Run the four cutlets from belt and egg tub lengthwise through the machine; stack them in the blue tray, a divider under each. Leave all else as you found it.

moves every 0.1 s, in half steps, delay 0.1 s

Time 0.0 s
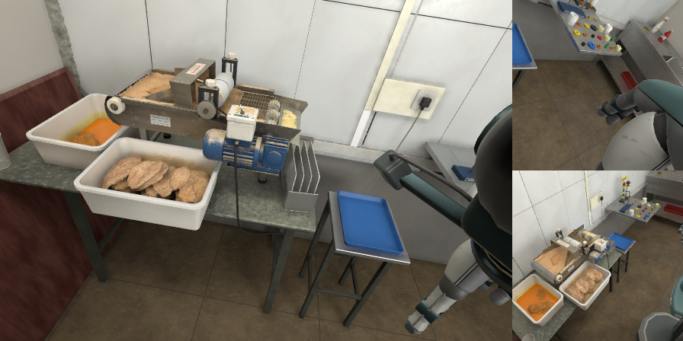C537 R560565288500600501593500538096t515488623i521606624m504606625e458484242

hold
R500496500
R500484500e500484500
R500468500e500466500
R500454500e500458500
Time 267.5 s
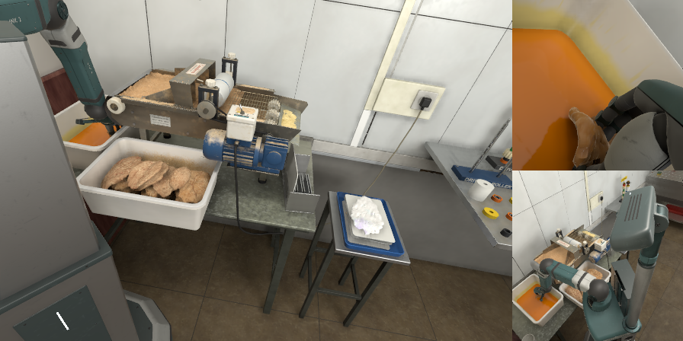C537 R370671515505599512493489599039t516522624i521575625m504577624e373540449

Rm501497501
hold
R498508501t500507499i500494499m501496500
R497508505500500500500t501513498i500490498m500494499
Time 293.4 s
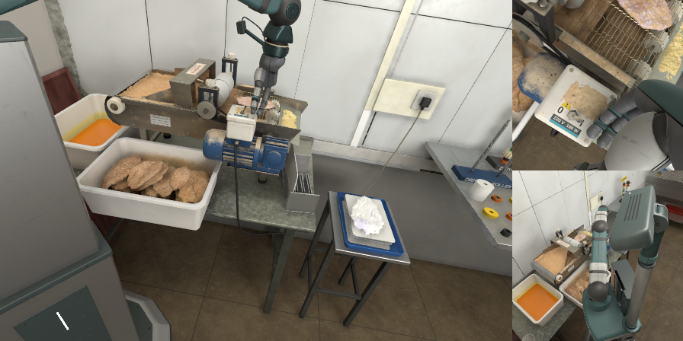C537 R509578423478577440519564575030t515524624i521569625m504569625e440499395

R465490495500498500500
R456488494
R456488494500498500500
R466478494500498500500
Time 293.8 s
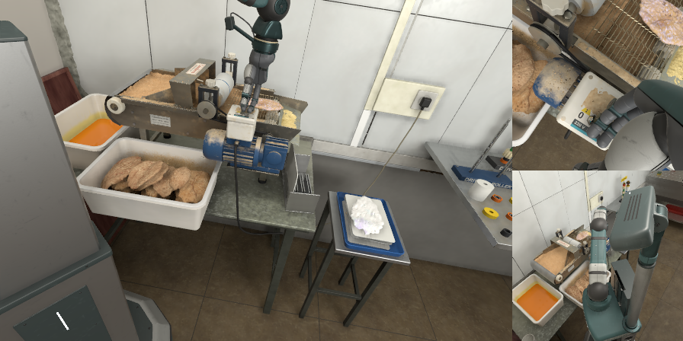C537 R501576422478577440518564575030t515524624i521569625m504569625e435492394

R476472498
R485480501500498500500
hold
hold
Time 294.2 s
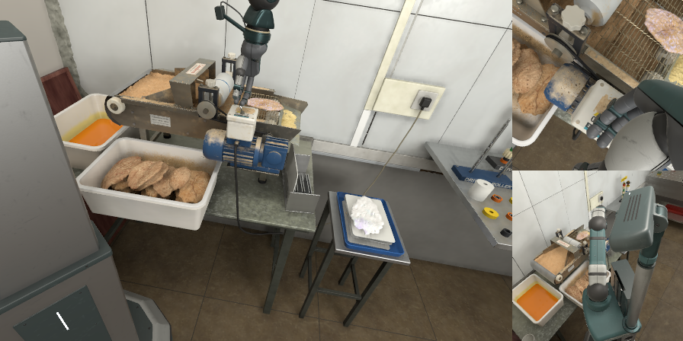C537 R497571422480577440518563575030t515524624i521569625m504569625e431486392

hold
R490494501500502500500
R478486503501504497500
R460472507503506495500
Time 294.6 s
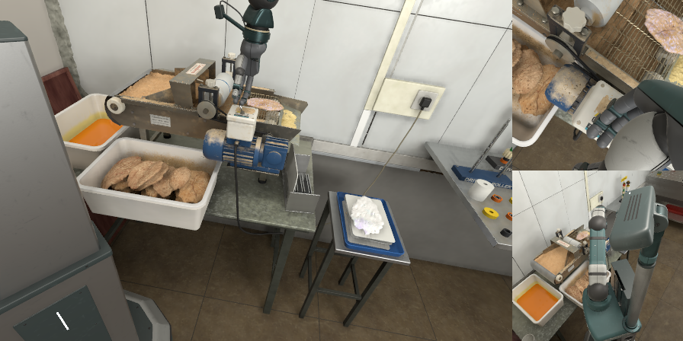C537 R496571422479577440518564575030t515524624i521569625m504569625e430485392

R442460511502506493500
R427458522504506492500
R419462534505504490500
R412472551507498489500
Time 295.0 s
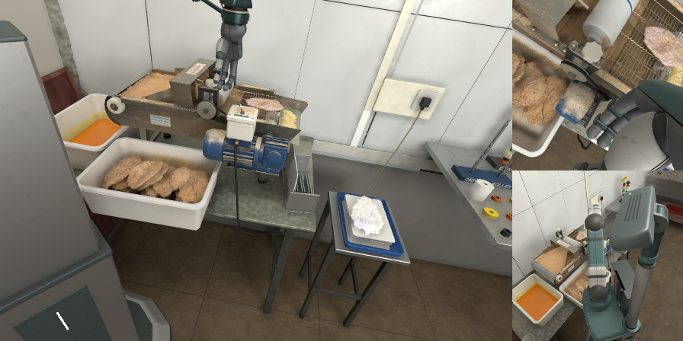C537 R483563426481580443525560576030t515524624i521569625m504569625e419475390

R406478566509494489500
R397482577511490488500
R392482581513488489500
R389482584513486489500
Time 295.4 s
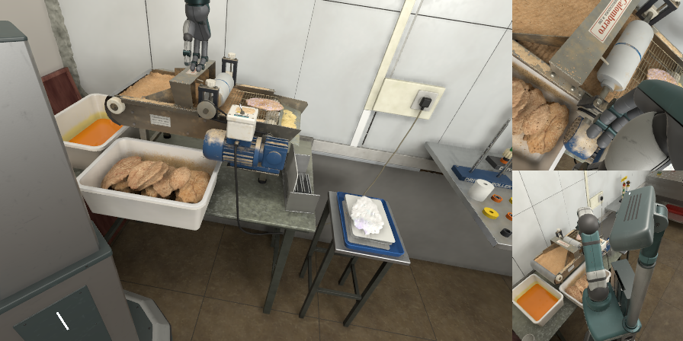C537 R462559440492585448526552582030t515524624i521569625m504569625e403466388

R387482585514486491500
R389482584516488492500
R394484580517488494500
R409486569513488496500
